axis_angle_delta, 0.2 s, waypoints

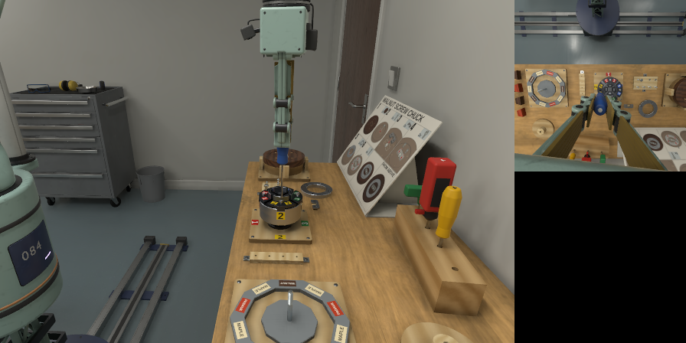R 755 26 248, 1 0 -100, 14 99 0, 25. Camera 730 -645 432, -4 93 -38, 100 5 0

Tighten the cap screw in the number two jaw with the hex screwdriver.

position: 0.0 0.0 -0.4; gripper: 0.0
